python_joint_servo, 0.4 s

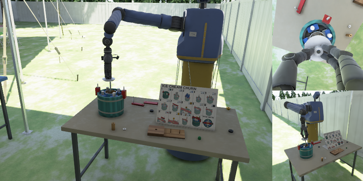R joints 109 56 -121 81 -75 12 91, 824 -590 312, 3 2 -100, 92 39 3, 18, tips 0 -20 176, 15 21 178, -15 20 178. Torso joints 782. Base. Camera 2351 190 822, -88 -32 -35, -34 94 1
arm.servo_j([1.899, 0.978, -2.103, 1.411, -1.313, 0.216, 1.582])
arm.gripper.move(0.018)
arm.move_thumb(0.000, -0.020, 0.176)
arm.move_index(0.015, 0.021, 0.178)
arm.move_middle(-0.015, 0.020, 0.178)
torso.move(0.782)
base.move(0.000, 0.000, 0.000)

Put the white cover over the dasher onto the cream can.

arm.servo_j([1.898, 0.978, -2.113, 1.438, -1.297, 0.214, 1.609])
arm.gripper.move(0.003)
arm.move_thumb(0.000, -0.004, 0.170)
arm.move_index(0.015, 0.005, 0.172)
arm.move_middle(-0.015, 0.007, 0.173)
